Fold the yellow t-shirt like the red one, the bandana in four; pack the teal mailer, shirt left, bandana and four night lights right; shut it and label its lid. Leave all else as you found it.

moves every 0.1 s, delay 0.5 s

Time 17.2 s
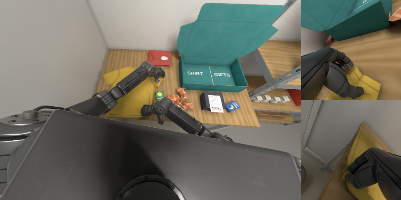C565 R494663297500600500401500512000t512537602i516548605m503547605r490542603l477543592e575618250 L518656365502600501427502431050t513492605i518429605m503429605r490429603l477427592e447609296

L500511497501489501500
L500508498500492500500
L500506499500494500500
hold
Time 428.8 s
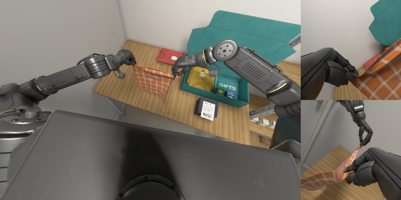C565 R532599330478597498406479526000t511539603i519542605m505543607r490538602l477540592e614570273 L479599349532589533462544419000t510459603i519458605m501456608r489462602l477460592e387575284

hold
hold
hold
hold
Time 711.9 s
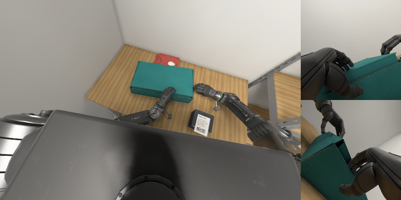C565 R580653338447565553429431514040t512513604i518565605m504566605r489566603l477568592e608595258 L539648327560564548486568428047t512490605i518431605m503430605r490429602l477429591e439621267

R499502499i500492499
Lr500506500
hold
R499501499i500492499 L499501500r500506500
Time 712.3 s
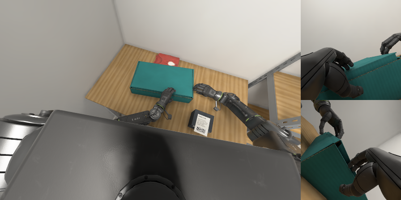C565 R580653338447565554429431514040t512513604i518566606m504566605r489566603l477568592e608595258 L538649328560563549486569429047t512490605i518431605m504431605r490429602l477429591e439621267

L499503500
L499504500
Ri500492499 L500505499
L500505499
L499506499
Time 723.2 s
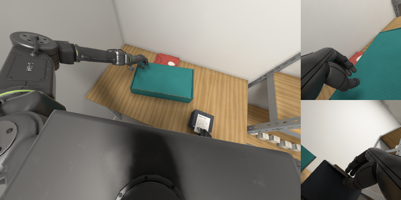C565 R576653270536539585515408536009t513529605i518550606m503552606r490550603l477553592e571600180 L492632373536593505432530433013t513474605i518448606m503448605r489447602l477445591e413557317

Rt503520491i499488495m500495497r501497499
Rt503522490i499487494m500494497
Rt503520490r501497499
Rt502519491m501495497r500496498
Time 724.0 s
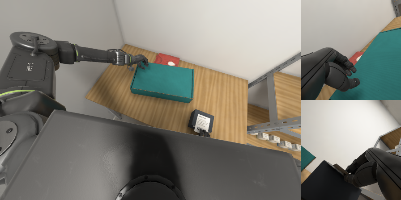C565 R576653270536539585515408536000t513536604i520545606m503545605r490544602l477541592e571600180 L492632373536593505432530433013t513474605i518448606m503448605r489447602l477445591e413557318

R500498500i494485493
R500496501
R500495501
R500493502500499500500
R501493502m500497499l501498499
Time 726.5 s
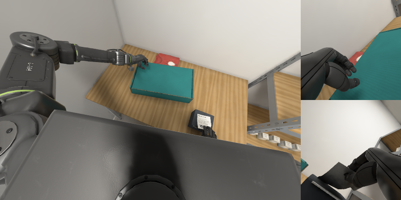C565 R577642273535539585515408536000t512537603i519543605m504546605r490540601l477541591e573595176 L492632373536593505432530433013t513474605i518448606m503448605r489447602l477445591e413557317

hold
hold
R500497499
R500494500
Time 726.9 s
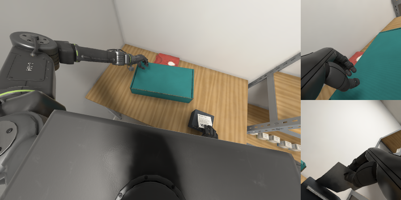C565 R577640274535539585514408536000t513537603i519543605m504546605r490540601l477541591e574594175 L492632373536593505432530433013t513474605i518448606m503448605r489447602l477445591e413557317

R500487501
R499481503500500501500e504492495
R498474505
R497471508
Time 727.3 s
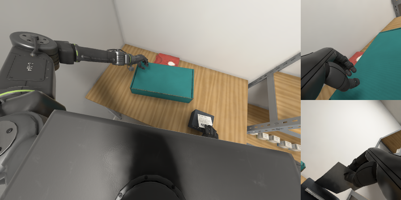C565 R577639274535539585514408536000t513537603i519543605m504546605r490540601l477541591e574594175 L492632373536593505432530433013t513474605i518448606m503448605r489447602l477445591e413557317

R496474513
R494480519500499500500
R492487528500498500500
R491490536500497500500t506517492
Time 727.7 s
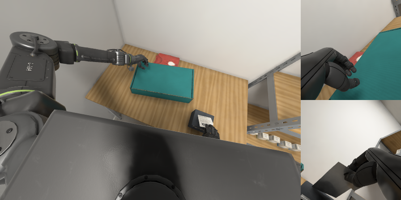C565 R577636275535539585515408537000t513537603i519543605m504546605r490540601l477541591e574592174 L492632373536593505432530433013t513474605i518448606m503448605r489447602l477445591e413557317

R489492545500496500500
R487492551499496501500
R484493556e483537535 L500499499500501500500
R482494558499497501500e479539540
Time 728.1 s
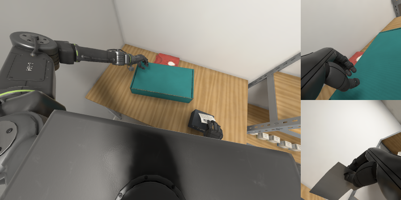C565 R576628279535540585515408537000t513537603i519543605m504546605r490540601l477541591e574591173 L492632373536593505432530433013t513474605i518448606m503448605r489447602l477445591e413557318

R480495560499496500500e477538546
R478496561499496500500e483535550
R475496559499496500500e493530554
R473496557499496501500e502526556
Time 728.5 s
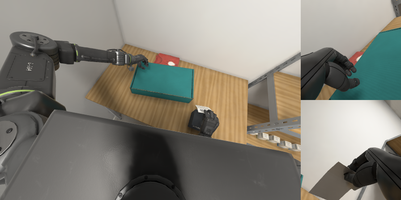C565 R572625293532540586514409538000t513536603i519543605m504546605r490540601l477541591e570600179 L492632373536593505432530433013t513474605i518448606m503448605r489447602l477445591e413557317

R471497551499496501500e504521554
R469498546499496501500e504516551
R466500539498496501500e504512547
R463501534498496500500e505509546
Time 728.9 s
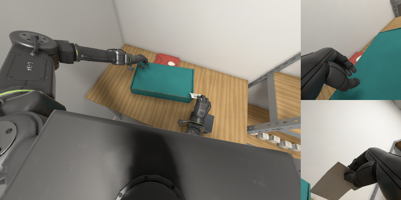C565 R566623313529541586513409539000t513536603i519543605m504546605r490540601l477541591e563612193 L492632373536593505431530434013t513474605i518448606m503448605r489447602l477445591e413556317

R460504531498496500500e504506545
R459506529498496500500e503504546
R458509528499496501500e498502545
R459510525499496500500e490502539
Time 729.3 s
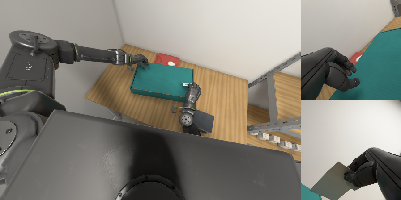C565 R557622331526542587512409540000t513536603i519543605m504546605r490540601l477541591e563620211 L492632373536593505431530434013t513474605i518448606m503448605r489447602l477445591e413556317

R462510522499496500500e483501532
R466508518e480501525
R471507514499497501500e482500520
R477506510499498501500e485499516
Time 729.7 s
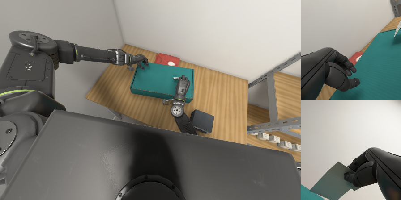C565 R544624343522544587511410542000t513536603i519543605m504546605r490540601l477541591e564622226 L492632373536593505431530434013t513474605i518448606m503448605r489447602l477445591e413556317

R484504506e490499511
R490502504
R495501501
hold
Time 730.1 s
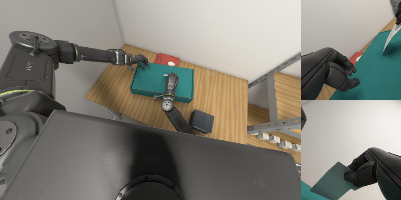C565 R530627351519544588509410543000t513536603i519543605m504546605r490540601l477541591e560623238 L492632373536593505431530434013t513474605i518448606m503448605r489447602l477445591e413556317

hold
Ri497485493m500492496
hold
hold
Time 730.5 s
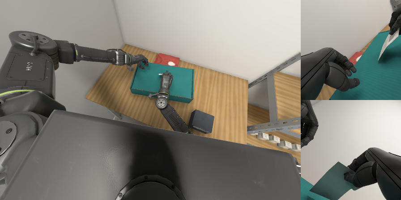C565 R524629354517545587509411544000t513536603i519543605m504546605r490540601l477541591e556623242 L492632373536593505431530434013t513474605i518448606m503448605r489447602l477445591e413556317

hold
hold
R502499499
hold
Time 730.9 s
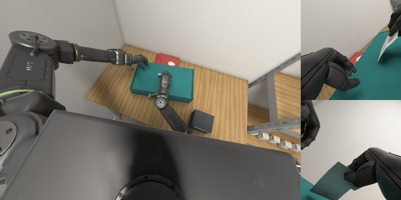C565 R523629354517545587509411544000t513536603i519543605m504546605r490540601l477541591e555623242 L492632373536593505431530434013t513474605i518448606m503448605r489447602l477445591e413556317

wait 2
R501500499
hold
R501500501t506517493i497485492
R502499503
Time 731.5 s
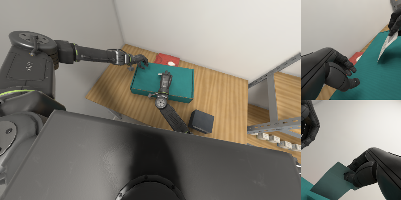C565 R523629354517545587509411545000t513536603i519543606m504546605r490540601l477541591e556623242 L492632373536593505431530434013t513474605i518448606m503448605r489447602l477445591e413556317

R502499505
R502499505
R502499506i499486493
R502499506
R502499506
R502500506
R502499506
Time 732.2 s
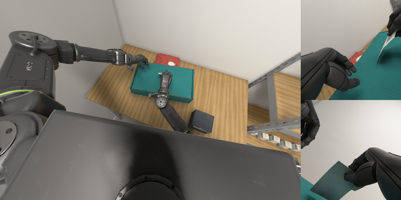C565 R523629355517545587509411545000t513536604i517543605m504545605r490540601l477541591e556623243 L492632373536593505431530434013t513474605i518448606m503448605r489447602l477445591e413556317

R503499506
R503500506
R502501506
R502502505
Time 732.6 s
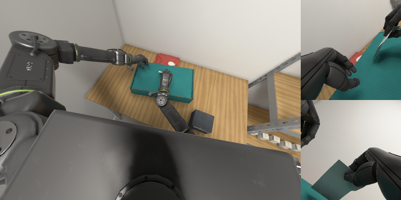C565 R524629357517545587509411544000t514536604i517544605m504544605r490540601l477541591e555622245 L492632373536593505431530434013t513474605i518448606m503448605r489447602l477445591e413556317

R502502505
R502503505t504517492m500495497
R502503504
R501505503
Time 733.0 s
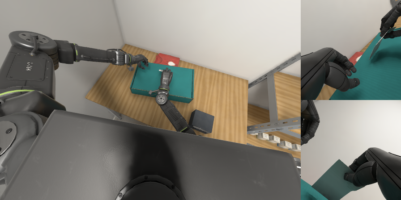C565 R524629360517545587509411544000t514536604i517544605m504544604r490540601l477541591e555622247 L492632373536593505431530434013t513474605i518448606m503448605r489447602l477445591e413556317

R501505502
R501505499
R501505497499500500500
R500505495
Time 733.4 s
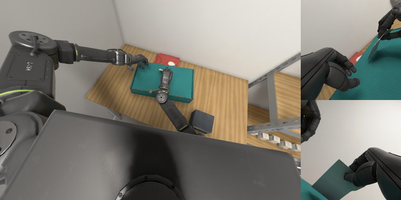C565 R525630362517545587509411544000t514536604i517544605m504544604r490540601l477541591e555621249 L492632373536593505431530434013t513474605i518448606m503448605r489447602l477445591e413556317

R500505494
R499505494t503516492
R500505494
R500505494
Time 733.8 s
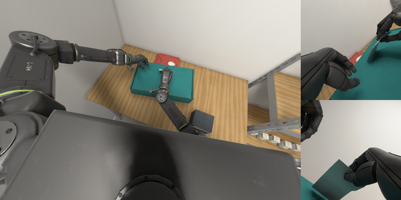C565 R525632363517545587509411544000t514537604i517544605m504544604r490540601l477541591e555621251 L492632373536593505431530434013t513474605i518448606m503448605r489447602l477445591e413556317

R500505493
R499505493
R499505494
R500505494
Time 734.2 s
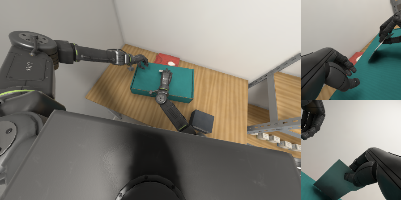C565 R525634362517546587509411545000t514537604i517544605m504544604r490540601l477541591e555621250 L492632373536593505431530434013t513474605i518448606m503448605r489447602l477445591e413556317

R500505494
R500505494
R500505495t502516493
R500505495
